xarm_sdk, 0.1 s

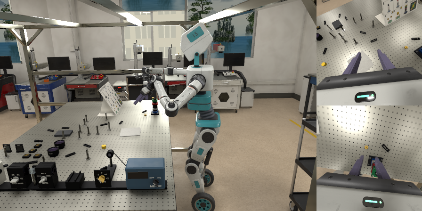R 534 -113 179, 0 0 -100, 22 -97 0, 44. L 524 217 233, 65 -17 -74, -25 -97 0, 65. Base. Camera -2 1916 741, 20 -94 -29, -98 -20 -2
right.set_servo_cartesian([534.2, -112.8, 179.0, 179.8, 0.0, 12.9])
right.set_gripper_position(294)
left.set_servo_cartesian([524.3, 217.0, 233.0, 179.9, -42.2, -14.2])
left.set_gripper_position(429)
base.move(0.0, 0.0, 0.0)

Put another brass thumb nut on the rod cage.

right.set_servo_cartesian([539.7, -101.8, 145.5, 179.9, -0.1, 34.9])
left.set_servo_cartesian([524.4, 217.0, 232.9, 179.8, -42.2, -14.2])
